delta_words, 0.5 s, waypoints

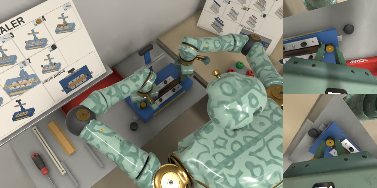R 196 1015 669, 0 100 1, 9 1 -100, 32. L 15 1014 517, 0 100 0, -97 0 -25, 32. Base. Camera 1096, 1 87 49, 100 -1 0

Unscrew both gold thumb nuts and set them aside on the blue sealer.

R right 0 ccw 2 close 32 L left 1 ccw 2 close 32 B500500500
